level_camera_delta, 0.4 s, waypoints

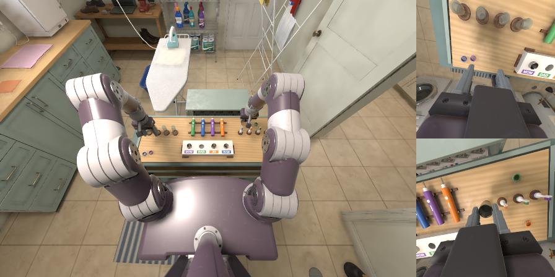R 237 715 543, 1 97 26, 100 0 -4, 31. L -327 672 416, 0 100 0, 100 0 0, 52. Base. Head 0 60. Camera 861, 0 87 50, 100 0 0

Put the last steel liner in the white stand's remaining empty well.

R369499434499461501495 L500500500500500500500 B500500500
